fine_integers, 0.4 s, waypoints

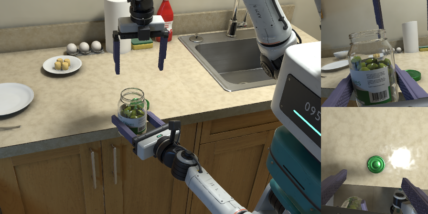R 362 -511 162, 0 -10 -99, -100 7 0, 128. L 432 -387 77, 31 -95 0, -95 -31 0, 80. Camera 663 462 722, -30 -76 -57, -94 33 5
36191,-51071,16242,20886,-22470,1076,12791,43189,-38680,7738,14331,-10439,14378,8020

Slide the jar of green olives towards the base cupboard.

39525,-43344,19094,22714,-20676,1239,12791,43182,-38657,7839,14324,-10408,14382,6999
